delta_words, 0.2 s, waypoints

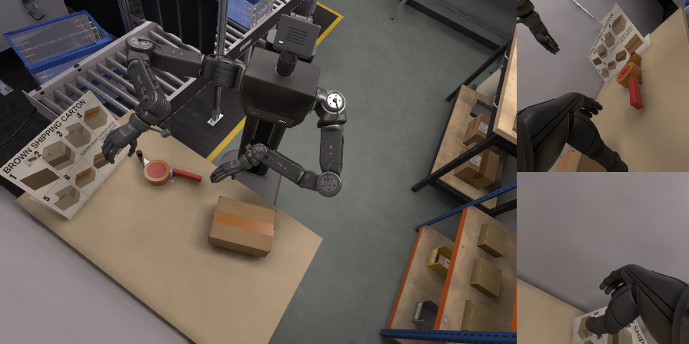R -290 830 465, -27 93 -26, -67 -37 -64, 48, tips 12 9 104, 18 70 105, 4 70 105, -11 71 102, -23 72 92. L 41 1084 549, -27 92 -28, 92 33 22, 81, tips 13 11 103, 17 -89 104, 3 -89 105, -11 -90 102, -23 -85 87. Base. Camera 1972, 16 87 47, 98 -18 0

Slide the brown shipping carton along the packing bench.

R right 0 open 1t500500500i500500500m500500500r500499500l500500500 L right 57 down 20 near 18 tipnear 13 cw 12 tipright 8t500500500i500501500m500500500r500500500l499497498 B500500500
